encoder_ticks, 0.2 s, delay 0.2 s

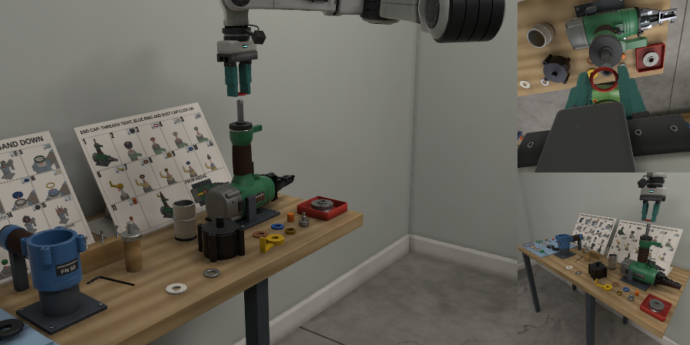R joints 31 91 -86 94 92 -94 51, 903 94 335, 0 0 -100, 23 -97 0, 35. Torso joints 486. Camera -342 912 555, 79 -55 -28, -58 -81 -3
2396,3085,1068,3123,3091,981,2625,35,486

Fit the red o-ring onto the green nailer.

2397,3084,1067,3118,3088,981,2619,0,486
